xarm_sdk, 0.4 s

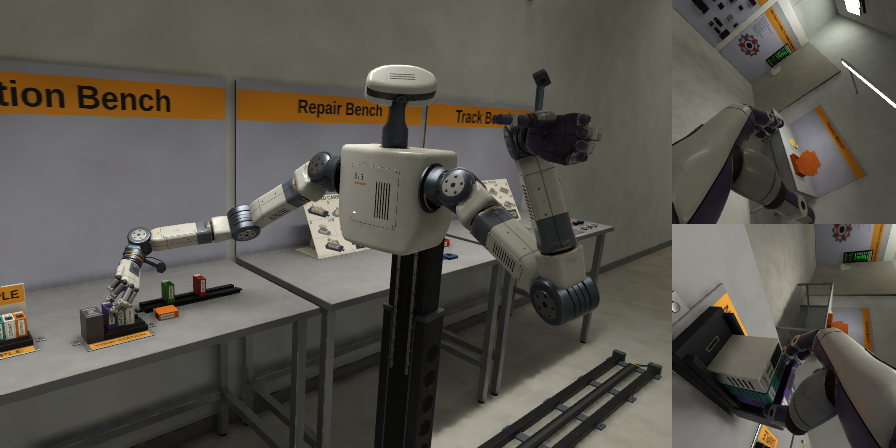R 596 -553 85, 68 -9 -73, 13 99 0, 46, tips 15 17 124, 24 78 125, 6 78 125, -10 42 56, -22 42 51. L 431 528 655, 100 -5 7, -5 -100 1, 96, tips 15 12 123, 21 -106 124, 4 -106 125, -13 -107 122, -28 -104 102. Camera 1144 797 654, -72 -66 -22, -68 73 4
right.set_servo_cartesian([595.9, -552.8, 85.2, -179.8, 43.4, 172.5])
right.set_gripper_position(410)
right.move_thumb(14.6, 16.6, 124.3)
right.move_index(24.1, 77.8, 125.3)
right.move_middle(6.2, 78.0, 125.0)
right.move_ring(-10.3, 42.1, 56.3)
right.move_little(-21.9, 41.8, 51.4)
left.set_servo_cartesian([431.2, 527.5, 655.0, 6.9, -85.7, 170.4])
left.set_gripper_position(850)
left.move_thumb(15.0, 12.0, 123.1)
left.move_index(21.1, -105.6, 124.2)
left.move_middle(4.0, -106.2, 125.3)
left.move_ring(-12.6, -106.9, 121.5)
left.move_little(-28.1, -104.4, 102.2)

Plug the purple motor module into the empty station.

right.set_servo_cartesian([595.8, -553.3, 70.1, -180.9, 43.5, 170.4])
right.set_gripper_position(276)
right.move_thumb(19.2, 60.9, 107.3)
right.move_index(21.9, 54.0, 119.3)
right.move_middle(5.4, 55.1, 117.1)
right.move_ring(-10.0, 41.9, 56.3)
right.move_little(-21.2, 40.9, 52.1)
left.set_servo_cartesian([431.1, 527.6, 655.0, 7.0, -85.7, 170.4])
